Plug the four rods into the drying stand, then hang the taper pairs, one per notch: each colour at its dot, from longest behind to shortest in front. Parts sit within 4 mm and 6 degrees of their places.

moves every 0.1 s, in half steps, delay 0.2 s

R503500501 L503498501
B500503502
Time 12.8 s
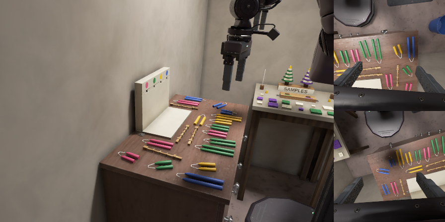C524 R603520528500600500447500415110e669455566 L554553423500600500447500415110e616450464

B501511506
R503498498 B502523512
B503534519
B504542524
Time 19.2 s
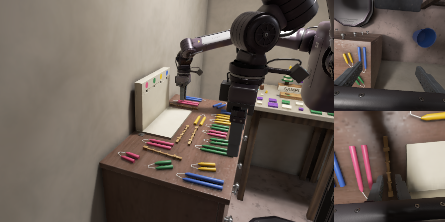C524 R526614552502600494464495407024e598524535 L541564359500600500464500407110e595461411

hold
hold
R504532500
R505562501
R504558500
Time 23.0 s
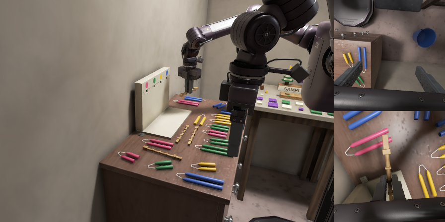C524 R533600542503600506584500445011e603508539 L542564359500600500464500407110e595461411

R507466473498414497500e503478489
R505466474498414497500
R500466474498414497500e501484486
R499470475496414498500
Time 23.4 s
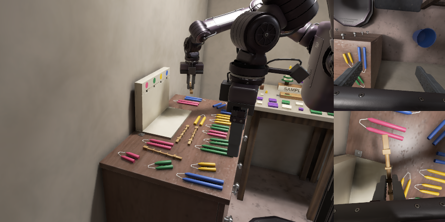C524 R534592535503600507600497507011e605501538 L541564359500600500464500407110e595461411

R496472474496414500500e501486490
R491474477496416500500e501490490
R489476481497418502500e496498490
R483480487497432502500e493504488
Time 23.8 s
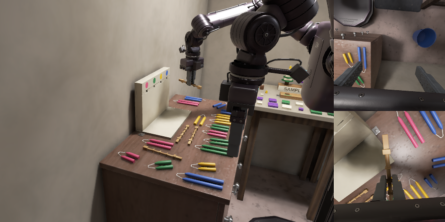C524 R532586529500600505575497567011e606497536 L541564359500600500464500407110e595461411

R478486495497450502500e489508486
R486492499497472502500e488508488
R498498501e492508495
hold
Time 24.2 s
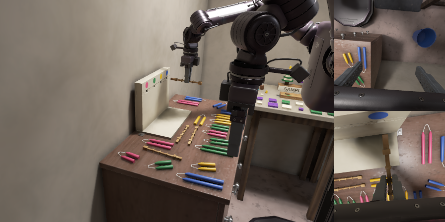C524 R528582527497600502537500593011e605496534 L541564359500600500464500407110e595461411

hold
hold
hold
hold
R501500502
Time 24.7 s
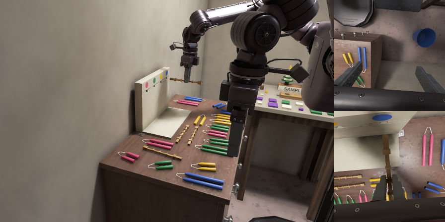C524 R528582527497600501536500593011e605497534 L542564359500600500464500407110e595461411

hold
hold
hold
R490498506501500502500
R477496512
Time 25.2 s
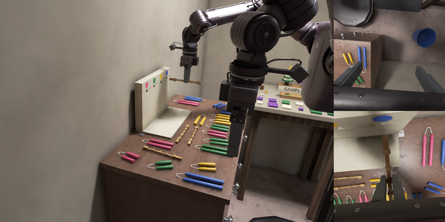C524 R527582527497600501536500593011e605497533 L541564359500600500464500407110e595461411

R478498511
R484500508
R482500509
R478498511
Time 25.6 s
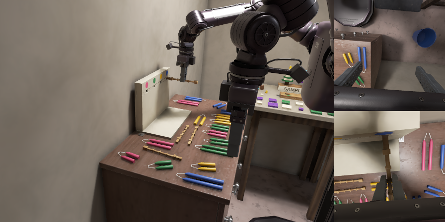C524 R523582529496600502536500593011e602499530 L541564359500600500464500407110e595461411

R483498510
R488498507
R495498503
hold
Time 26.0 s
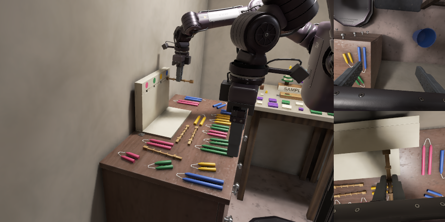C524 R518582531496600502536500593011e598502524 L541564359500600500464500407110e595461411

hold
hold
R499500503501500502515
hold
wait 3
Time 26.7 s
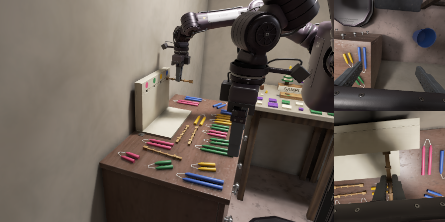C524 R518582531497600502536499593011e597504523 L542564359500600500464500407110e595462411

hold
R508480498500496500500
R510450494498488501500
R509452469493470504500
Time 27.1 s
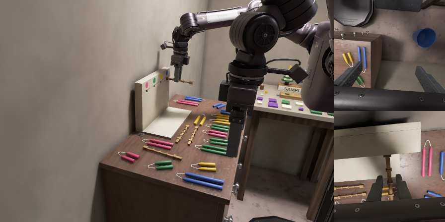C524 R517582531496600502536499593026e597504523 L541564359500600500464500407110e595461411

R509486431483446510500e518484533
R509522403474430516500
R508542394473428521500
R509556392475432525500
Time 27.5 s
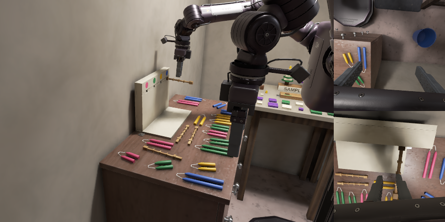C524 R518575523493600495513506599026e601498526 L542564359500600500464500407110e595461411

R508560390476436526500
R508564390478436530500
R508570394480438533500
R508574399484440535500
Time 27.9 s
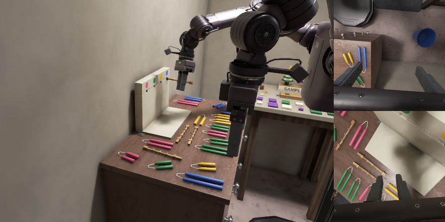C524 R519586499485595471460521589026e604502537 L541564359500600500464500407110e595461411

R509576403485442540500
R508574418486446539500
R506566440489454535500
R506546464491468527500
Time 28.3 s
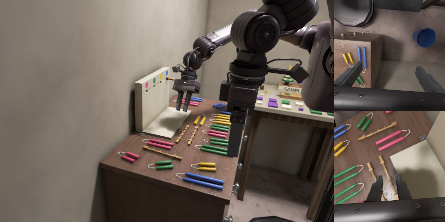C524 R520602477480585452420514558026e601513539 L541564359500600500464500407110e595461411

R505520485497486514500
hold
hold
hold
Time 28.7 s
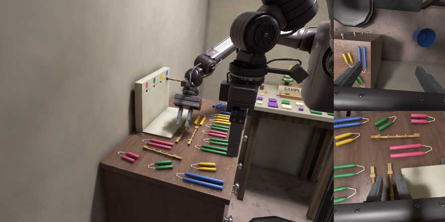C524 R520612468477578442407500536026e599521538 L541564359500600500464500407110e595461411

hold
R501500502
R501500502
hold
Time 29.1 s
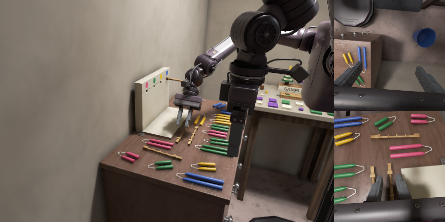C524 R520612468477578442407500537026e599521538 L541564359500600500464500407110e595461411

hold
R504532502498498501500
R504564502
R503560501
R501534502
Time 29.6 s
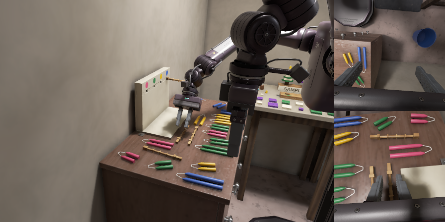C524 R520615468477578442407500536026e599523538 L542564359500600500464500407110e595461411

R503514501
hold
hold
R504498502500500500474
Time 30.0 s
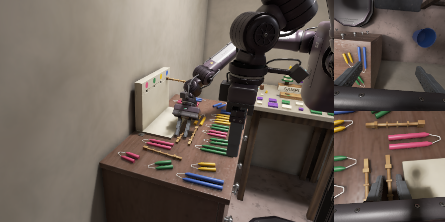C524 R520624468477578441407500536026e598529536 L541564359500600500464500407110e595461411

hold
hold
hold
hold
hold
